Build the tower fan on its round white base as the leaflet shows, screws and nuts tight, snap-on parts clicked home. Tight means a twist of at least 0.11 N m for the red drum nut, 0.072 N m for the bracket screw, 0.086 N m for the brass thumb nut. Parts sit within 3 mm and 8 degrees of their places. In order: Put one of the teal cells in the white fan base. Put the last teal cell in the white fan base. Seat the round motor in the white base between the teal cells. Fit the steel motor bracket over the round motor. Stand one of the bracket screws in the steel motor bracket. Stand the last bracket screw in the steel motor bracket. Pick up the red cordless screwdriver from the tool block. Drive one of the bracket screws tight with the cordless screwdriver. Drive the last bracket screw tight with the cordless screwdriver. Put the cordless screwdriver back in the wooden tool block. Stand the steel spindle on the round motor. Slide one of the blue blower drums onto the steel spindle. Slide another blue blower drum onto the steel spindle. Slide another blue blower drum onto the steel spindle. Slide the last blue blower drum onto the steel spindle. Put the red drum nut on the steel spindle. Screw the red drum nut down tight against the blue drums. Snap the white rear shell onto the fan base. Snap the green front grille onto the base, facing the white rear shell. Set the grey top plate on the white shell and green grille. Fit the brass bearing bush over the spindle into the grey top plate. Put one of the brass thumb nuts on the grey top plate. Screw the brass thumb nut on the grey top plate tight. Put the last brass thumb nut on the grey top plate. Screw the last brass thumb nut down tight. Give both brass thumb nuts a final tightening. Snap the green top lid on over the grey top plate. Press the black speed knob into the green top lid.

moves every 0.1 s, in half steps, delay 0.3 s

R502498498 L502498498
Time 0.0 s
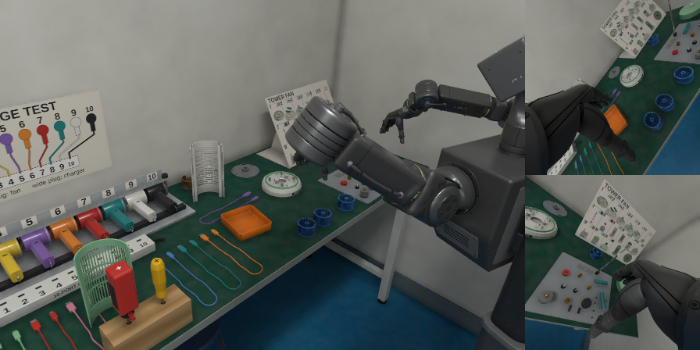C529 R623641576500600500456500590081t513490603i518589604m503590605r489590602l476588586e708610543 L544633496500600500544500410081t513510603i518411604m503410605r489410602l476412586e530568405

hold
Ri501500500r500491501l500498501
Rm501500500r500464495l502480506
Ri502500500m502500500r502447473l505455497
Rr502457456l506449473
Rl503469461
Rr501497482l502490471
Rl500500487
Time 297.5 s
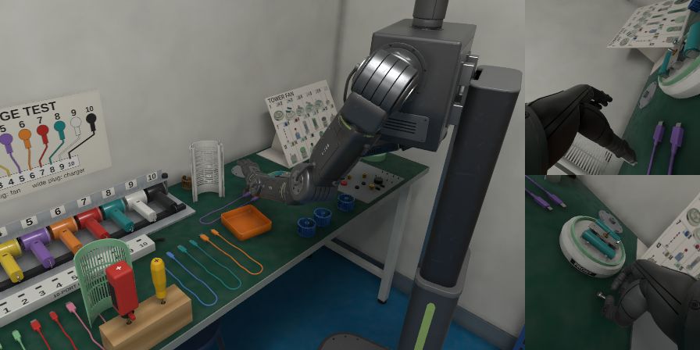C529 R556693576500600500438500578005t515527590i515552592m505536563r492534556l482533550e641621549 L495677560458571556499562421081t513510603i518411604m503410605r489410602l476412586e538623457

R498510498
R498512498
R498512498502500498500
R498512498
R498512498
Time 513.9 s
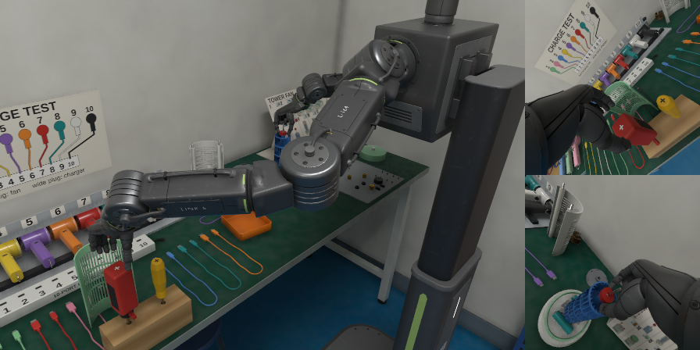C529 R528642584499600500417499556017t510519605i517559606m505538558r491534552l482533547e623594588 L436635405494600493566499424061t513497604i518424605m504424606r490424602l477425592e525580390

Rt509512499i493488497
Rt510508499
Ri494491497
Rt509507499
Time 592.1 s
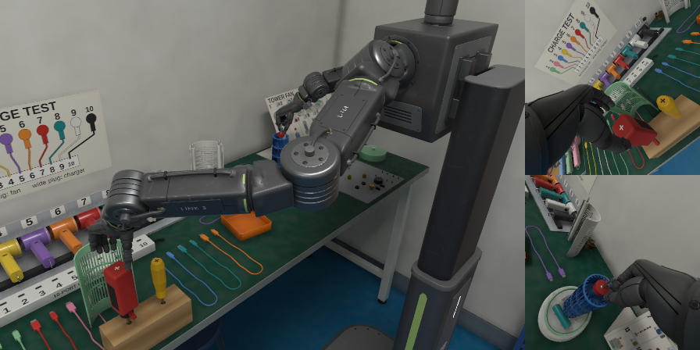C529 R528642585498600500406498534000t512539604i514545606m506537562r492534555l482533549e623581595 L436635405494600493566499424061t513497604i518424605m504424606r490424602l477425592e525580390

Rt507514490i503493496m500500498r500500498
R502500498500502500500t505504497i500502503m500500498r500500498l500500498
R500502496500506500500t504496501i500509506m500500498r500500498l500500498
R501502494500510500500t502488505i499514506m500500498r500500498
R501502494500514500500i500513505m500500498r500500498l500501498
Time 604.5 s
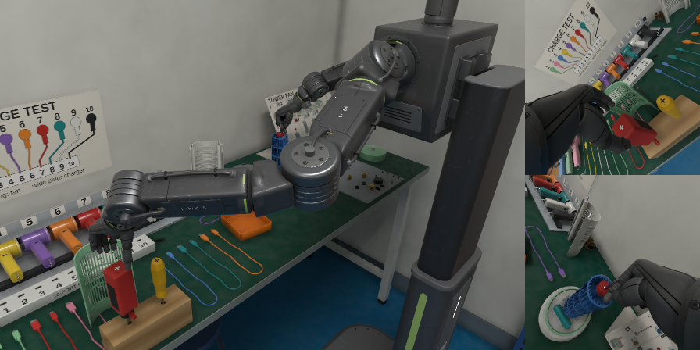C529 R528642585499600500406499535000t508548599i517530598m505538559r492534553l482533548e621576596 L436635405494600493566499424061t513497604i518424605m504424606r490424602l477425592e525580390

R502498498502514500500t508518488i503487490m500500498r500500498
R504500498500516500500t507516490i502489491m500500498r500501498l500500498
R502498498500516500500t505508495i501497498m500500498r500501498
R502500498500516500500t504499500i500504503m500500498r500501498l500501498
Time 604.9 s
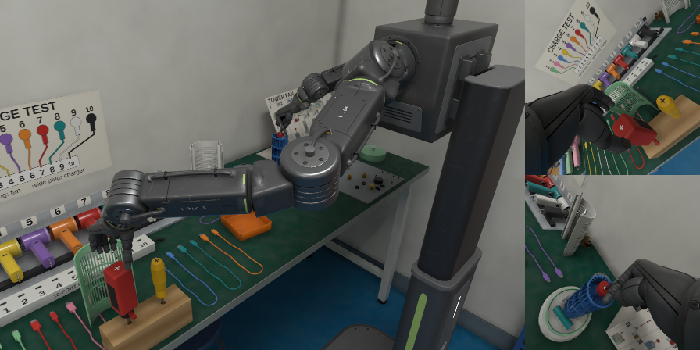C529 R528642584499600500410499543000t509551597i517528597m505541558r492533550l482533545e620577596 L436635405494600493566499424061t513497604i518424605m504424606r490424602l477425592e525580390

R502498498500514500500t503491504i499512507m500500498r500501498
R502500498500514500500t502488506i499514507
R502498498502516500500t502493504i499508504m500497500r499501501l500500501
R502500498502516500500t505508496i502495496m500496501r500500502l500500502
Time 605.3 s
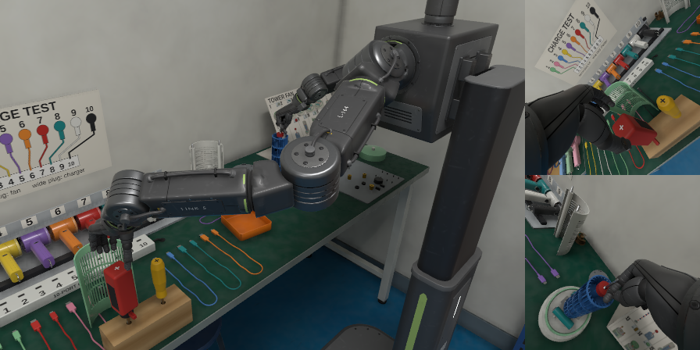C529 R528642584499600500414499551000t510551597i516531599m505542557r492535547l482534543e619579595 L436635405494600493566499424061t513497604i518424605m504424606r490424602l477425592e525580390

R500500500502516500500t508522485i505484486m500497500
R502500500500514500500t509523484i505483485m500499499r500501500
R502498498500514502500t509520487i504487490l500500499
R504498498500516500500i502490494m500499499r500501499
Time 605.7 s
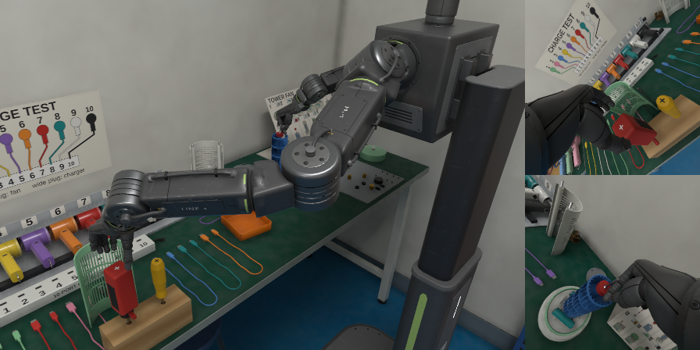C529 R528642584499600501419499558000t508547599i516531599m505539556r492535548l482534544e618580594 L436635405494600493566499424061t513497604i518424606m504424606r490424602l477425592e525580390

R504498498500516500500i502492494l500501499
R504498498500516500500t508517489i502491492r500500499
R502498500500514500500m500499499
R502498500500516500500t506514491i502494496l500500499
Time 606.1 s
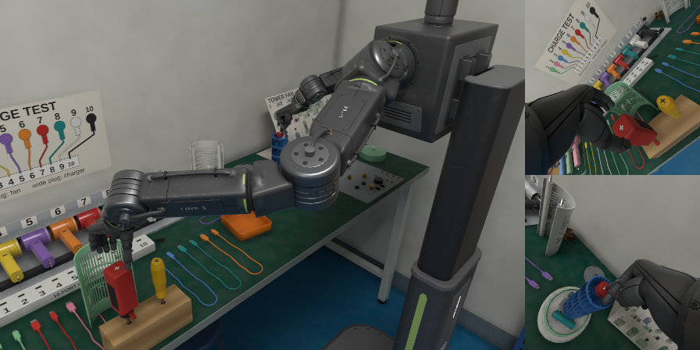C529 R528642584499600500424499565000t509552597i517526596m505540555r492536548l481535543e617581593 L436635405494600493566499424061t513497604i518424605m504424606r490424602l477425592e525580390

R502500500502516500500t505507496i501502502m500500499r500501498l500501498
R502500498502516500500t503499501i499508506m500501498e487500494
R504498498500514500500t503491504i499514508
R502498500500514500500t503487505i499516508m500498499l500500501
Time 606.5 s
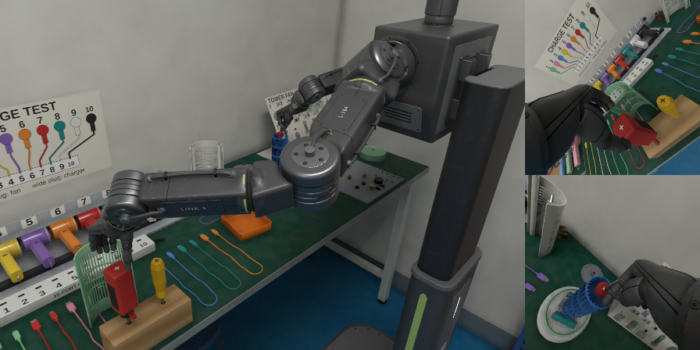C529 R528642584499600500430499571000t509552596i518525595m505542555r492536547l481535542e616582593 L436635405494600493566499424061t513497604i518424605m504424606r490424602l477425592e525580390

R502500500500516500500m501496500r500499502l501499502
R502500500500516500500t503496502i500509504m501496501r500499504l501498503
R502502500500516500500t505512495i502495497m500497501r500499504l501498503e482494496
R500502502500516500500t507523486i504485487m500498500r500499502
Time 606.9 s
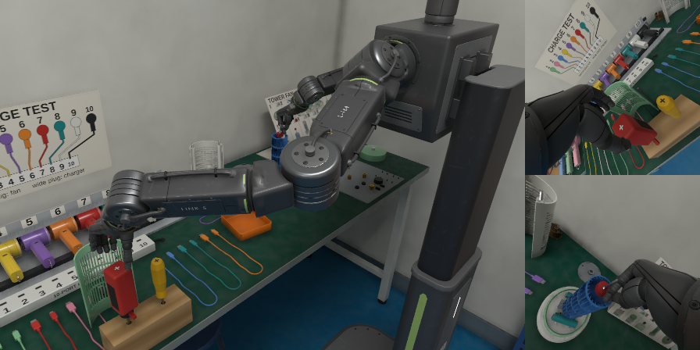C529 R528642584499600501435499576000t509547599i516531600m505542554r492537545l481536541e615582592 L436635405494600493566499424061t513497604i518424605m504424606r490424602l477425592e525580390

R502500502500516500500t508524485i505484486m500499499r499500499l500501500e480488498
R502498500500516500500i504487489m500500498l500501499e480486498
R504498498500514500500t508519488i502491493r500501498
R504498498500510500500t509518489m500499499l500500499e484488498
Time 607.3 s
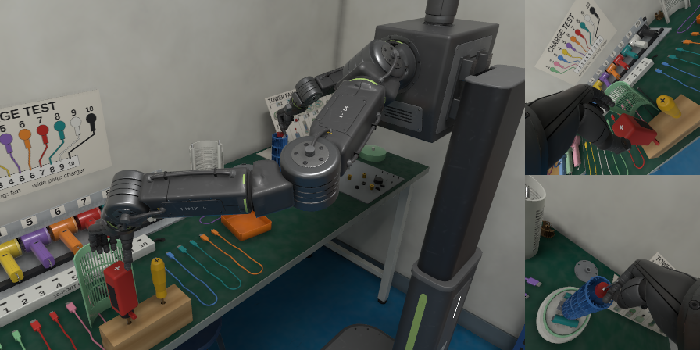C529 R528642584499600501442499582000t508548598i517529598m505538555r492535549l482534545e612582591 L436635405494600493566499424061t513497604i518424605m504424606r490424602l477425592e525580390

hold
Rt507514491i502494496m500499499r500501499l500500499
Rt505507496i501500501m500500499r500501498l500501498
Rt504500500i500507505m500501498
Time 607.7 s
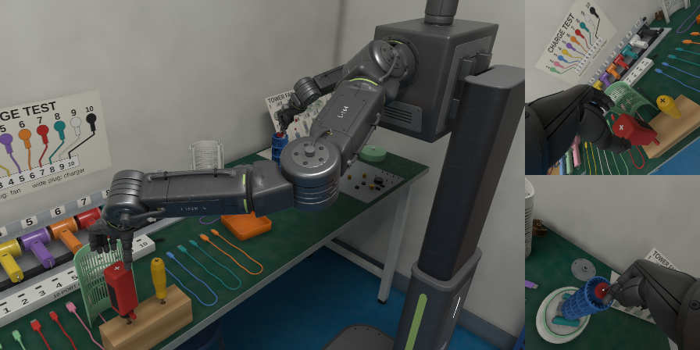C529 R528642584499600501449499586000t509551597i518525595m505541555r492536547l482535543e610580591 L436635405494600493566499424061t513497604i518424605m504424606r490424602l477425592e525580390

Rt503492504i499513508r499501498
Rt500491503i499514507m500500499r499500499
Rt499483504i500518507m500499500r500500502l501498503
Rt498475505i499528507m500496505r500497507l501497506
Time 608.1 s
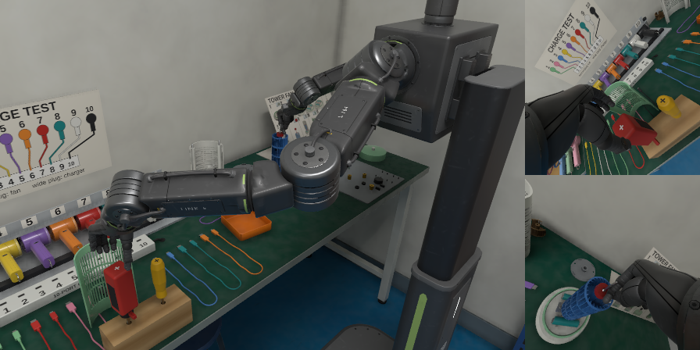C529 R528642584499600501450499586000t510550597i516529598m505542555r492537546l481536541e610579591 L436635405494600493566499424061t513497604i518424605m504424606r490424602l477425592e525580390

Rt499473504i499531507m500495508r500497509l501498507
Rt502480502i498534506l500499504
Rt504490501i497534505r500500504
Rt504497501i496534504l500500501
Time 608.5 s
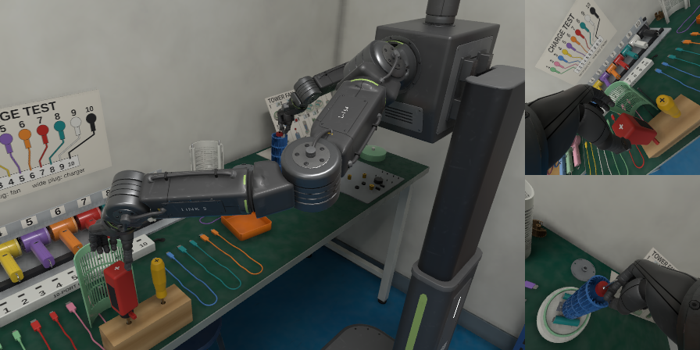C529 R528642583499600501450499586000t506531602i516536600m505539557r492535550l482533545e610579591 L436635405494600493566499424061t513497604i518424606m504424606r490424602l477425592e525580390

Ri495534503m500500501
Rt502500500i494533502l501500501
Ri493532501l501500501
Rt501501500i494529500
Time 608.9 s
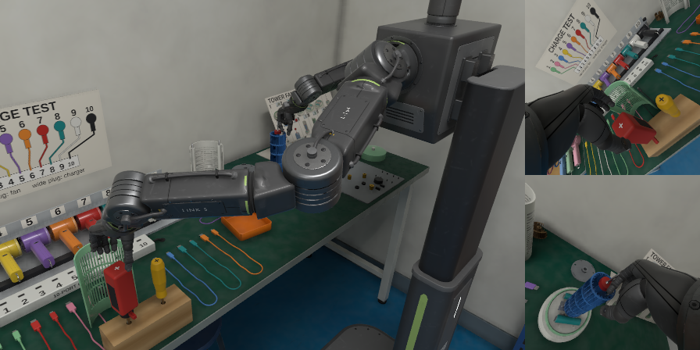C529 R529640583498600501449498586013t510517604i515548602m505537562r491534555l482533548e610579591 L437635404494600493566499424061t513497604i518424605m504424606r490424602l477425592e525580390

Ri501493501l500500501
R504496496500494500500i503481501
R507496495502480500500t501502500i503481501e507482509
R504498498502464500500t501502500i502489499
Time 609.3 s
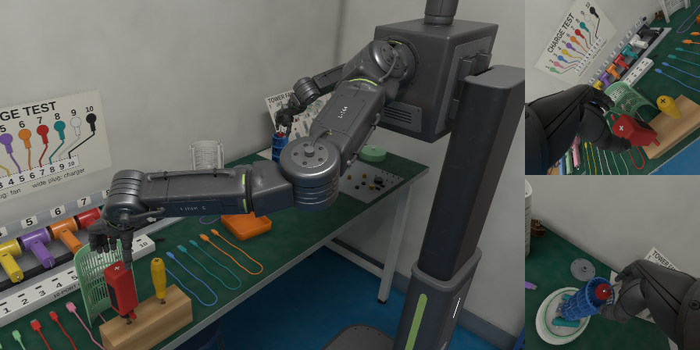C529 R528643584499600501450499586031t512516604i509584604m505537563r491534556l482533550e610579591 L436635405494600493565498424061t513497604i518424606m504424606r490424602l477425592e525580390

R504498502500456500500i501495500
R502500502500452500500
R504498502500452502500
R504498500500450502500
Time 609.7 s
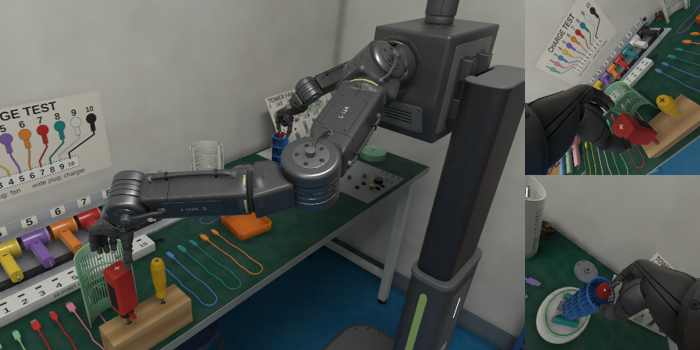C529 R528642584499600502439498580019t512518604i513562605m505536562r491534556l482533550e611577592 L436635405494600493566499424061t513497604i518424605m504424606r490424602l477425592e525580390

R504498498498450502500e524476515
R502498498498450500500
R502498500500450500500
R502498500500458502500
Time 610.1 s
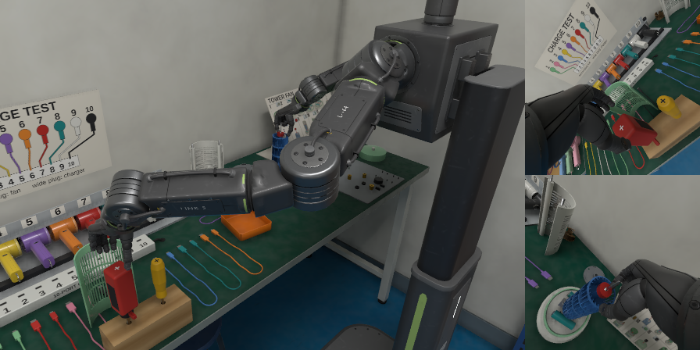C529 R528643584499600501420498560018t513518604i513561606m505536562r491534556l482533550e615575595 L436635405494600493566499424061t513497604i518424605m504424606r490424602l477425592e525580390

R504498500500472502500i500498499
hold
hold
Ri500498500
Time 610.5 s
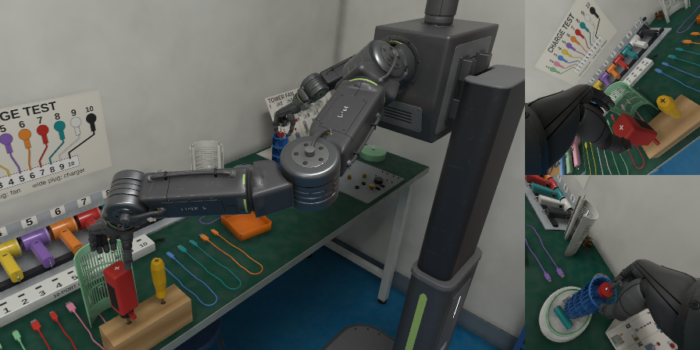C529 R528643584499600501407499537018t513518604i513562606m505536563r491534556l482533550e618571597 L436635405494600493566499424061t513497604i518424605m504424606r490424602l477425592e525580390

hold
Rt500501500i500501500
Rt500504500
hold
Rt500504500
Rt500504500
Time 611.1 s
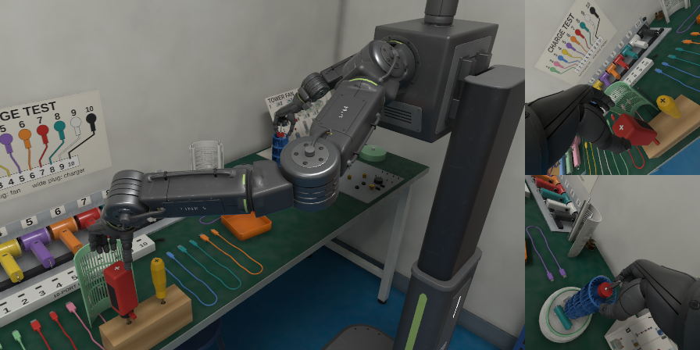C529 R528642584498600500406498534018t513519604i513562605m505537563r491534556l482533550e619571597 L436635405494600493566499424061t513497604i518424605m504424606r490424602l477425592e525580390

Ri500501500
Rt500503500i500500501
Rt500503500i500500501
Rt500503500i500499500
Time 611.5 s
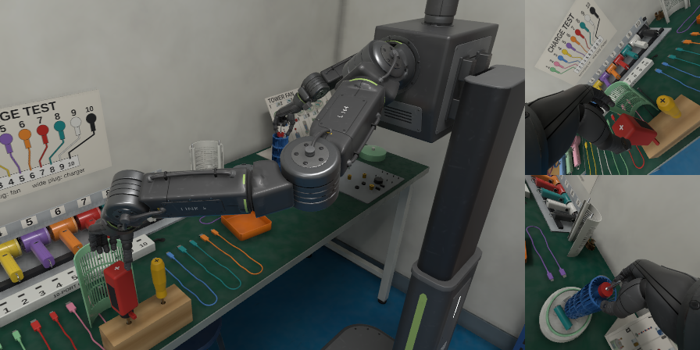C529 R528642584498600500406498534013t513524604i513563605m505537563r491534556l482533550e619571597 L436635405494600493566499424061t513497604i518424605m504424606r490424602l477425592e525580390

Rt500503500i500499499
Rt500503500
Rt500503500
Rt500503500
Rt500503500
Rt499503500
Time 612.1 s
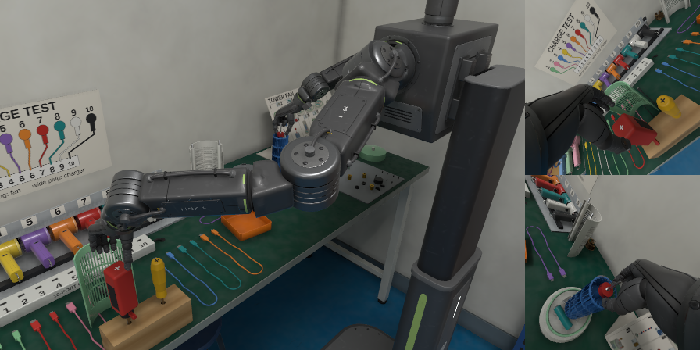C529 R528642584498600500406498534009t513529604i513564605m505537563r491534556l482533550e619571597 L436635405494600493566499424061t513497604i518424605m504424606r490424602l477425592e525580390

Rt499504500
Rt501504498i501495499
Rt502513494i502484497m500500498r500500498l500500498
Rt502515493i502482496m500500497l501500498
Rr500500497
Rt502515494i502484496m500500497l501500498
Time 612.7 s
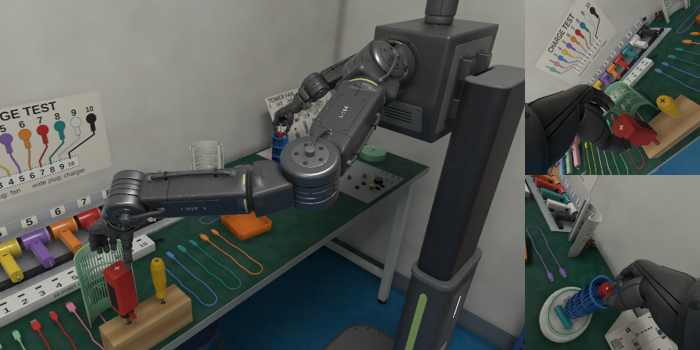C529 R528642584498600500406498534005t512533605i512564605m505537563r491534556l482533550e619571597 L436635405494600493566499424061t513497604i518424605m504424606r490424602l477425592e525580390

Rt502516493i502484496r500500498
Ri503483496m500500497r500500498l500500498
Rt502517492i503482495r500500498l500500498
Rt502519491i503480494m500500497r500500498
R502498498t503521490i503478493r500500498l500501498
Rt504517491i503482492m500500498r500500498
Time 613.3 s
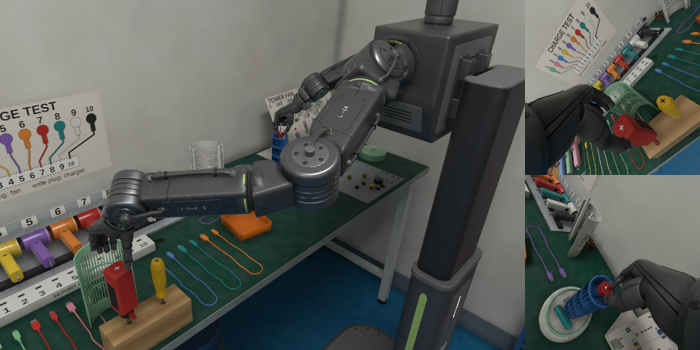C529 R528642584498600500406498534001t513535603i513560605m505537557r492534551l482533546e619571597 L436635405494600493566499424061t513497604i518424605m504424606r490424602l477425592e525580390

Rt504519489i503478490m500501498r500501498
Rt500490505i497503502m500500508r500500506l500499506
Rt500489506
Ri496503502
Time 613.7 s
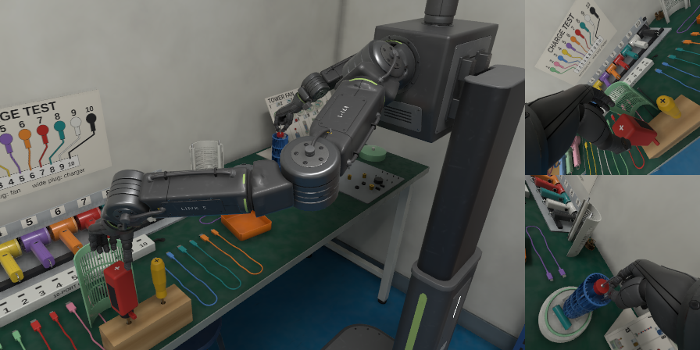C529 R528642584498600500406498534000t513547599i519550603m505537554r492534549l482534544e619571597 L436635405494600493566499424061t513497604i518424606m504424606r490424602l477425592e525580390

Ri499497500
Ri500495500
R502498498i501494500
Ri501494500
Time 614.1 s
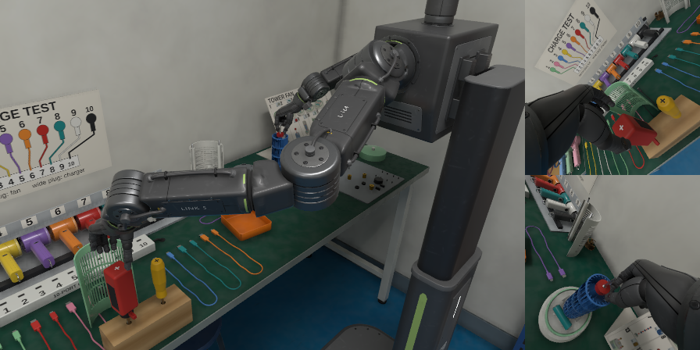C529 R528642584498600500406498534000t512537604i513554605m505536562r492534555l482533550e619571597 L436635405494600493566499424061t513497604i518424605m504424606r490424602l477425592e525580390

Ri501493500
R504500498i501492499
Rt501509497i502488496m500500499
Rt503522490i505476488m500500497r500500498l500500498
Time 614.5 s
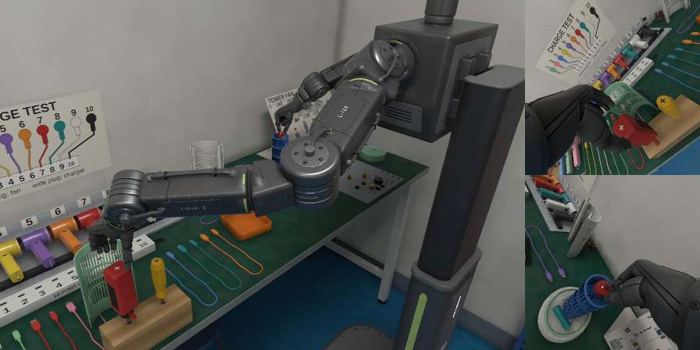C529 R528642585498600500406498534000t512536605i513550606m505537562r492534555l482533550e619571597 L436635405494600493566499424061t513497604i518424605m504424606r490424602l477425592e525580390

Rt506533480i508466478l501500498
Rt506534478i508464476m500500497r500500497
R504500496500502500500i508465476m500500497l501501498
R504500496500506500500t510527481i507470478r500500498l501500498
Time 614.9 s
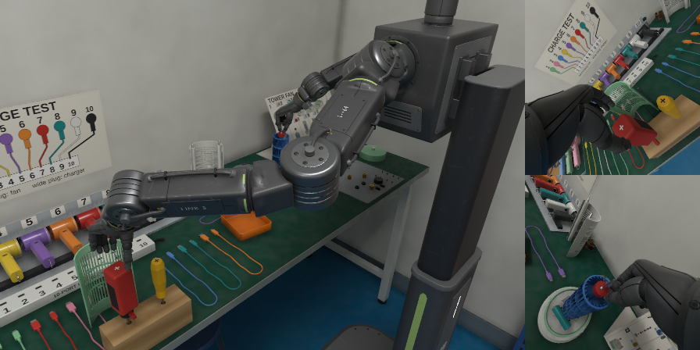C529 R528642585498600500406498534000t512539604i514546606m505537561r492534555l482533550e619571597 L436635405494600493566499424061t513497604i518424605m504424606r490424602l477425592e525580390

R502502496500510500500t509522484i503486489m500500498r500500498l500500498
R502502496500514500500t509521486i502489491m500500498r500500498l500500498
R502500496500514500500t509519487i503489491m500500498r500500498l500500498
R502498496500514500500t508518489m500500498r500500498
